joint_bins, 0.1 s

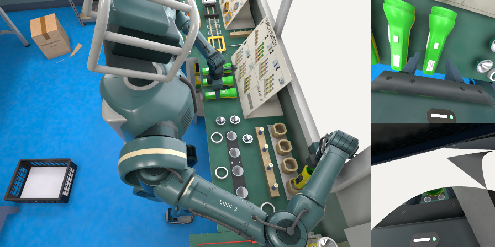R joints 85 33 -90 80 -95 86 -133, 540 -177 202, 2 -1 -100, 1 -100 1, 53. L joints 26 78 -66 127 52 -66 54, 285 319 52, 8 0 -100, -2 -100 0, 62. Torso joints 458. Base. Camera 147 -432 1007, -3 52 -86, 100 -5 -7

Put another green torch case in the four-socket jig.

125 127 127 126 127 125 127 100 126 124 127 123 125 130 128 119 128 128 128 128
